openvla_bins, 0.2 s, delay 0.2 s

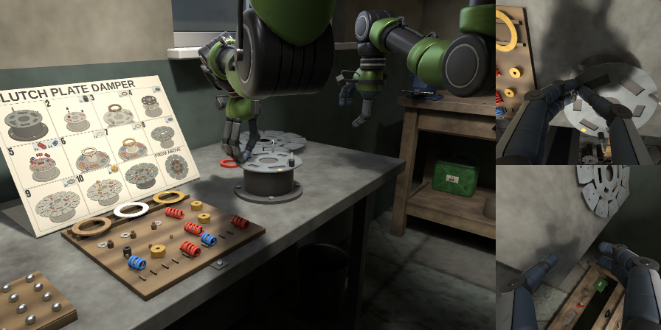R 287 -148 1048, -15 56 81, -21 -82 53, 60, tips 0 -39 145, 12 38 146, -12 38 146. L -13 -23 889, -3 96 27, 69 -18 70, 1, tips 0 9 145, 12 -10 147, -12 -9 147. Base. Camera 347, -1 -95 -32

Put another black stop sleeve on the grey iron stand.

128 128 128 128 128 128 122 128 128 128 128 128 128 128 128 128 128 114 123 128 127 128 42 128 128 128 128 127 128 128 127 128 128 128 128
